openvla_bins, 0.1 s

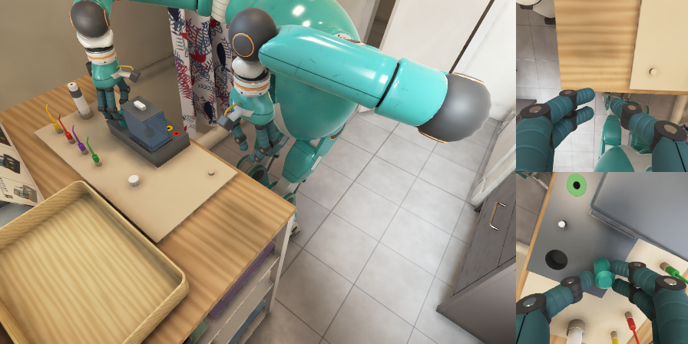R -369 -161 800, -5 69 72, -15 71 -69, 18, tips 0 -17 143, 12 17 146, -12 18 146. L -15 -48 614, -3 65 76, -78 -50 39, 17, tips 0 18 146, 12 -16 147, -12 -16 146. Base. Camera 1451, 4 -65 -76

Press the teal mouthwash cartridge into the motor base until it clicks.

128 121 121 128 128 128 86 128 126 129 128 129 129 128 130 128 128 128 128 128 128 128 35 128 128 128 128 128 128 128 128 128 128 128 128
